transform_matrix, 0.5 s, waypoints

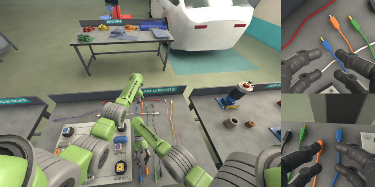R 181 -8 72, -72 -16 -68, -22 98 0, 19, tips 18 -18 147, 18 18 147, -18 18 147, -18 -18 147. L 622 50 127, 1 -1 -100, -52 -85 0, 19, tips 18 18 146, 18 -17 147, -18 -17 146, -18 17 147. Base. Camera 110 2 859, 63 2 -78, 3 -100 0
right matrix: -0.660 -0.218 -0.718 0.181 -0.149 0.976 -0.160 -0.008 0.736 0.001 -0.677 0.072; gripper: 0.019; thumb: 0.018 -0.018 0.147; index: 0.018 0.018 0.147; middle: -0.018 0.018 0.147; ring: -0.018 -0.018 0.147
left matrix: 0.853 -0.522 0.010 0.622 -0.522 -0.853 -0.007 0.050 0.012 0.000 -1.000 0.127; gripper: 0.019; thumb: 0.018 0.018 0.146; index: 0.018 -0.017 0.147; middle: -0.018 -0.017 0.146; ring: -0.018 0.017 0.147
base: 0.000 0.000 0.000

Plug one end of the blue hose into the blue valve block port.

right matrix: -0.487 0.063 -0.871 0.145 0.033 0.998 0.053 0.004 0.873 -0.003 -0.488 0.059; gripper: 0.020; thumb: 0.018 -0.018 0.146
left matrix: 0.909 -0.396 0.133 0.629 -0.392 -0.918 -0.055 0.051 0.144 -0.003 -0.990 0.133; middle: -0.018 -0.017 0.147
